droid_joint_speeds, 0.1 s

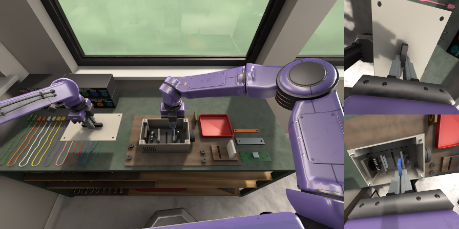R joints 111 18 58 92 89 78 47, 502 -48 180, 0 -1 -100, -10 -100 1, 7. L joints 111 54 55 93 -53 -86 -38, 537 319 180, 0 0 -100, 100 -9 0, 13. Torso joints 817. Base. Head -6 52. Camera 126 -7 727, 62 -6 -78, -10 -100 0

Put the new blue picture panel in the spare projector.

[-0.26, -0.23, -0.03, -0.31, -0.04, -0.12, 0.04, 0.95, 0.00, -0.01, 0.00, 0.00, 0.00, 0.00, 0.00, 0.92, 0.001, 0.000, 0.000, 0.00, 0.00, 0.00]
